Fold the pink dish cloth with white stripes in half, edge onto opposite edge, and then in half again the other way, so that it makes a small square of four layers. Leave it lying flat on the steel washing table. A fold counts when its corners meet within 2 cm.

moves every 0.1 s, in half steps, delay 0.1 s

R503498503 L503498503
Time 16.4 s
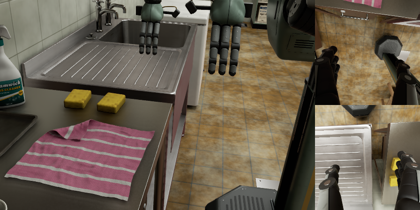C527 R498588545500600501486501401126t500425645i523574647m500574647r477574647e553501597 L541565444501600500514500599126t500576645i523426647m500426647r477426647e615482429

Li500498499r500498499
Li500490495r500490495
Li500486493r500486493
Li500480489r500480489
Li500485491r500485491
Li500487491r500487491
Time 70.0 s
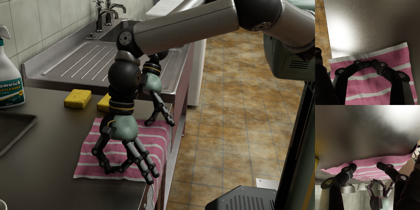C527 R491628477479580444595502468045t500466646i523603629m500529646r477603629e547547579 L480629412493596471405502531019t500520641i523399630m500484644r477399630e554532432

Rt500501500m500510502 Lt500518505
Rm500511502 Lt500515503m500490501
R507512497 L500506500t500513502m500493501
Lt500512502m500495501
Rt500502499m500511502 Lm500499500
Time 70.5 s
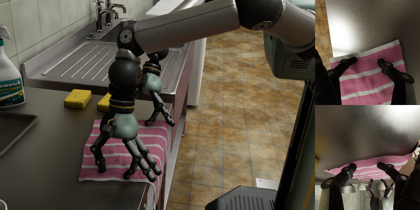C527 R491628477479580444595502467046t500466645i523603629m500530646r477603629e547547579 L480629412492596471405502531048t500534645i523397629m500468647r477397629e554531432

hold
Rm500512502
Rm500512503 Lt500506501m500501500
Rt500501500 Lt500510500m500497500
L500508500501500494500t500514500m500494500
Rt500500501m500513502 L500506500506500491500t500516499m500493500
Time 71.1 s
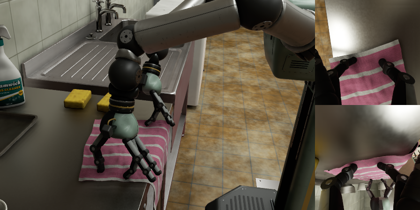C527 R491628477479580444595502467044t500468645i523603629m500530646r477603629e547548579 L480629412492596472405501531052t500537645i523397629m500467646r477397629e554532433

Rm500513502 L500506500508500490500
Rt500499500 L500506498507500489500
Rm500513503 L500506500508498490500t500507500
R506512499 L500506500508498490500t500497501m500507500
L500506500508500490500t500489500i500503503m500516498r500503503
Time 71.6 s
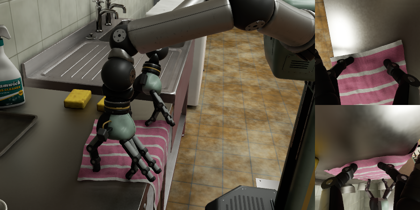C527 R491628477479580444595502467045t500468645i523603629m500531646r477603629e547548579 L480629412499598478405505530067t500546644i523397629m500461646r477397629e551533435

Rm500513502 L500506500507500489500t500482499i500506505m500524495r500506505
L504506501504500491500t500482498i500508506m500520495r500508506
R509512498 Lt500499501i500498498m500486502r500498498
Rm500511502
Lt500509502i500494495r500494495
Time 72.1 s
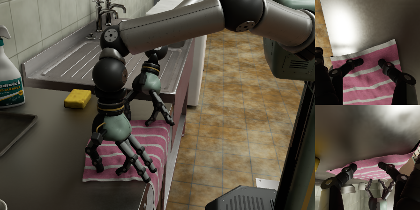C527 R490628477480580444595501467047t500467645i523603629m500532647r477603629e547547579 L479628412503599484405508530041t500534644i523402633m500475645r477402633e547534438

Lt500509502
Lt500509501
Rm500511501 Lt500509501
R507512497 L498508502498502498500t500509501
Rm500510501 L491510504496508499500t500509501
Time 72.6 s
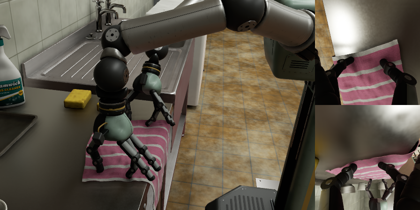C527 R491628477480580444595501468047t500467645i523603629m500532647r477603629e547548579 L480628412504599484405508530059t500538645i523398629m500462647r477398629e547534438

R507512497 L485510505494514501500t500509501
L482510506494518501500
Rm500510502 L480510508494520499500t500509501
L478510507494522499500t500509501
L480510508494520501500t500509501
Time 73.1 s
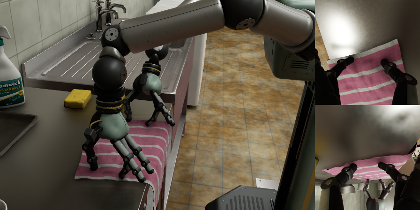C527 R491628477480580444595501468047t500467645i523603629m500532646r477603629e547548579 L475628412499598480409508542060t500540645i523398629m500462647r477398629e546533440

L482510506494518501500
L487510505496512499500t500509501
hold
Rm500509502
hold
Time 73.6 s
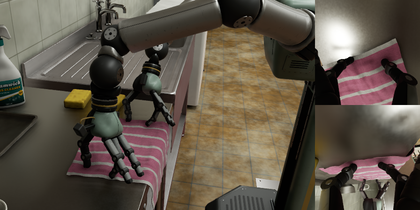C527 R491628477480580444595501468047t500467645i523603629m500531646r477603629e547548579 L471628413494597478415507553062t500541645i523398629m500462647r477398629e546533441

Lt500508500
hold
L500510502497502497500
L495510505497506497500
Rt500501500 L486510507496512499500
L478510507496518501500
L469510509493522503500t500506501
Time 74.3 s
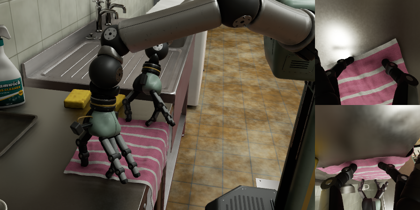C527 R491628477480580444595501468046t500467645i523603629m500532646r477603629e547548579 L468628414491597477420506560063t500542645i523398629m500461647r477398629e545533442

L465508511493524505500
L462508512493526505500t500505501
L462506512491526504500
Rm500508502 L462506512491526504500t500504500
Rm500508503 L462506512493526505500t500503500
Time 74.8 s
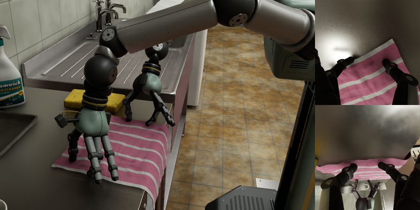C527 R491628477480580444595501468046t500467645i523603629m500531646r477603629e547548579 L457628416479595475436506576064t500544645i523398629m500461647r477398629e543533445

L464504512493526505500t500502500
L464504514493526505500
L464504514492526506500t500501500
R504512499 L469502511495522505500
L478502507495516503500t500500501
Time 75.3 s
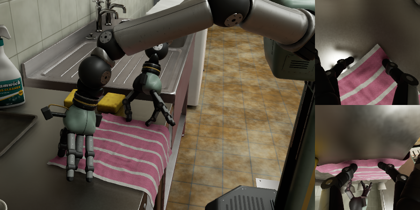C527 R491628477480580444595501468046t500468645i523603629m500531647r477603629e547548579 L447628419469592477454507589064t500543645i523398629m500461647r477398629e541534447

Rm500508502 L487502505
R506512499 Lt500500501
Rm500508501
Lt500501500
Lt500501500
Lt500500499
L502502500498500500500t500499500
hold
L502502500
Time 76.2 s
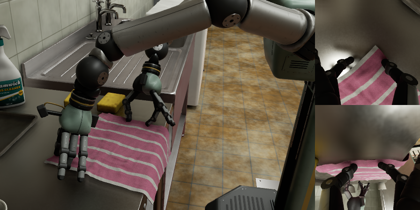C527 R491628477480580444595501468046t500467645i523603629m500532647r477603629e547547579 L445628420467591477458508590062t500541645i523398629m500461647r477398629e541534448

Rt500499500
hold
Rm500507501
R504512501 L500504500
R500512500 L494506501498502502500
R498512502m500506502 L489508504497504503500
R493512503t500501500m500503501 L489506504497502503500
R491512504t500504499i500498502m500494499r500498502 L489506504499502504500
R491512504t500508499i500495504m500485498r500494505 L487506503499502504500
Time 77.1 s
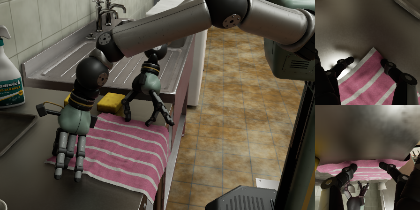C527 R490628477480580444595501468050t500468645i523603629m500536646r477603629e547548579 L443628420464590477459507591060t500539645i523398629m500461647r477398629e540535448

R493512505t500512497i500494505m500476495 L491506502498502502500
Rt500513497i500494505m500476494r500494505 L495506503t500502500
Rt500509499i500494505m500488498r500494505
R504510501502500498500t500491502i500504497m500515504r500506495 Lt500503501
R504508501t500486503i500505495r500507494 Lt500504501
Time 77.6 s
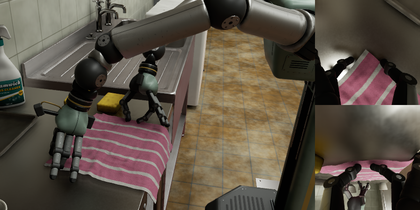C527 R488629478479580444595502468016t500478642i523599633m500512641r477596635e547549578 L441628421462590477461507592059t500538644i523398629m500461647r477398629e540536448

Rt500484503i500505495r500506495 Lt500505501
Rt500485503i500504496m500512502r500503497
Rt500488502m500511502 L502504502t500505501m500499500
Rt500490502m500510502 L503488503t500509501m500496500
Rt500492501m500510502r500503497 L508470502t500514500m500492500
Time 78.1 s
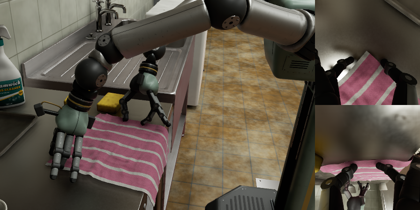C527 R488628477479581445595503468044t500466645i523600631m500528645r477600631e547548578 L442628420462590477460507592061t500540645i523398629m500461647r477398629e540535448

L513450505500496500500t500513500m500490500
Rm500509502 L522446511502492498500t500507499m500492500
Rt500501500i500502498m500499501r500502498 L530460523505486497500t500502500
Rt500510498i500499500m500488498r500499500 L535480535508478494500
Rt500518496i500497503m500478494r500497503 L540494542510472492500
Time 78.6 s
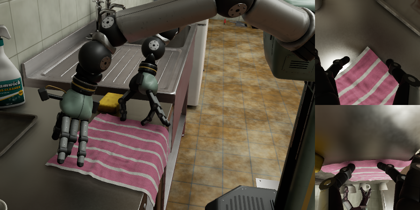C527 R488628477479581445595502468049t500462645i523600631m500529646r477600631e547548578 L446618423465591477455505589083t500552645i523398629m500451647r477398629e544527447

Rt500519495i500494505m500477493r500494504 L545496547510470492500
Rt500501501i500503497m500511503r500504496 L547496547510468492500
Rt500495502i500505496r500506494 L547496545512468490500
Rt500491503i500506495r500508494 L545496547512470490500e497502503
Rt500491502i500505495m500511502 L543496547512468492500
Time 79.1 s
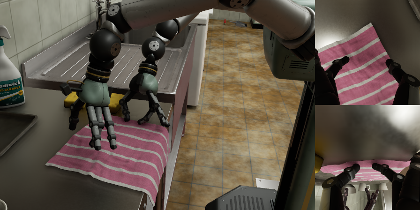C527 R488628477479581445595502468032t500472644i523600632m500522645r477600631e547548578 L459617437479595478429501571084t500552645i523398629m500451647r477398629e546523448

Rt500491502i500502498m500511502 L545498545512468492500
Rm500511502 L545496545510470490500
Rt500492502m500511502 L545496547510470490500
Rm500511502 L543496547512470492500
Rm500510502 L540498540512472492500
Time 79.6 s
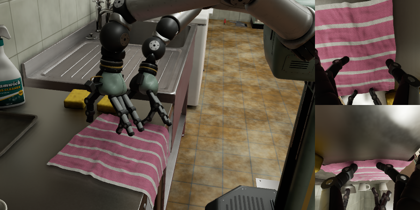C527 R488628477479581445595502468043t500467645i523603629m500529646r477603629e547548578 L471616450492598484412500547084t500552645i523398629m500451647r477398629e548521447

Rt500494501m500510502 L533498534508478494500
L525498526505484495500
L516498518505490497500
Rt500497500m500509502 L508498508502494498500
Rt500502500i500499501m500500501r500499501
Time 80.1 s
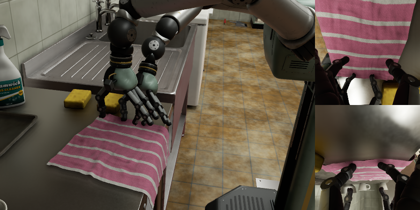C527 R488628478479581444595502468048t500465646i523603629m500531646r477603629e547548578 L478616457498599489405501532084t500552645i523398629m500451647r477398629e549521446

Rt500507498i500496503m500493499r500497503
Rt500511497i500494505m500486497r500494505
Rt500512497i500494505m500485497r500493506
Rt500508499i500494505m500492499r500493505
Rt500501501m500506502r500494505
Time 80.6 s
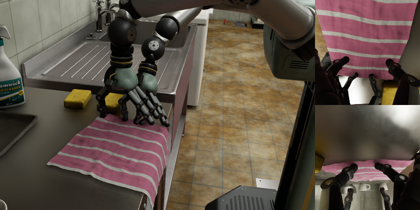C527 R488628477479581445595503468033t500469644i523600632m500521644r477598633e547548578 L478616457498599489405502531084t500552645i523398629m500451647r477398629e549521446

Rt500496502i500504497m500512503r500507494
Rt500495501i500505496m500511502 L502500500
Rt500495501i500504496m500510502r500507494
Rm500510502r500503497
Rt500495501m500511502 L502498500
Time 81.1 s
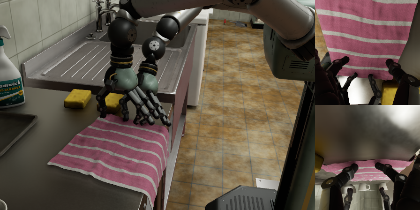C527 R488628477479581445595503468037t500469644i523602629m500525645r477602630e547548578 L478616457498599489405502531084t500552645i523398629m500451647r477398629e548521446

Ri500501500m500511502 L502506500
Rt500495502m500512503 L502524502500500498500
Rt500495502i500499501 L503544503
Rm500511502 L502552500
Rt500496501i500501499m500511502 L502552498
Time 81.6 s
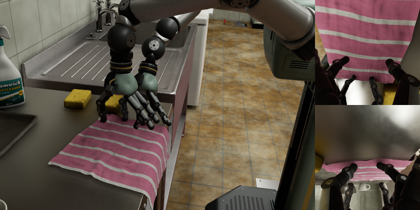C527 R488628478479581445595502468043t500467645i523602629m500529646r477602629e547548578 L478621457499599489405503531084t500552645i523398629m500451647r477398629e547523446

Rm500511502 L502542498502500500500
L502528498
Rm500510502 L502522498
Rt500498500 L502516498
L504512499t500501500
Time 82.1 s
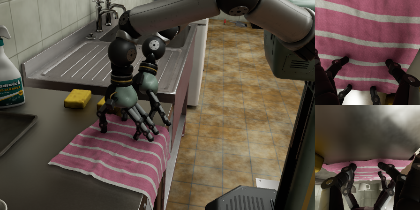C527 R488628478479580444595502468048t500465646i523602630m500531646r477603629e547549578 L478629456498599490405501531084t500551645i523398629m500450646r477398629e546527445

Rt500499499
Rt500500499 L504510499
Lt500501500m500500501
Rt500503499i500501499m500499500
Rt500508499i500499501m500490499r500496503
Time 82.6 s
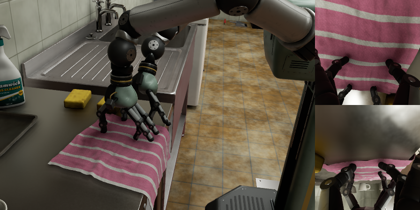C527 R488628478480581444595501468049t500465645i523602630m500532646r477603629e547549578 L478629456498600490405501531084t500551645i523398629m500450646r477398629e546527445

Rt500512498i500495504m500483496r500494505 Lm500500501
Rt500512498i500493506m500483496r500494505
Ri500493506m500490498r500494505
Rt500497501i500502498m500511503r500505496
Rt500493502i500503497m500515504 L504510501498500498500
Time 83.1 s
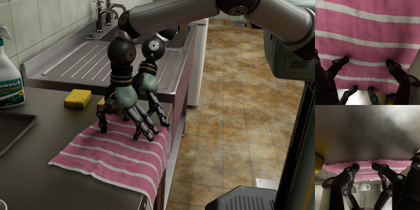C527 R488628478479581445595502468024t500474643i523599633m500516643r477596635e547549578 L478629456499600490405502531084t500552645i523398629m500450646r477398629e546527446

R500500500500500500500t500491502 L500500500500500500500m500499501
Rt500491502i500504496m500510502
Rt500493501i500502498m500509501 L502500500
Rt500497501m500508502
R505502503t500498500
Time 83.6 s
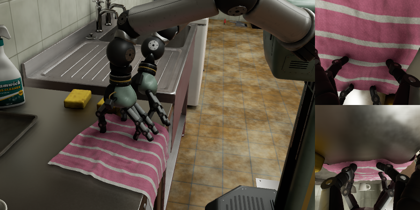C527 R487628477479581445595502468044t500466645i523602629m500528646r477602629e547548578 L478629456499600490405502531085t500552645i523398629m500449647r477398629e546527446

Rm500507502 Lm500501500
Rt500502499
Lt500499500
Rm500506501
Rt500502500
L502502500504500499500
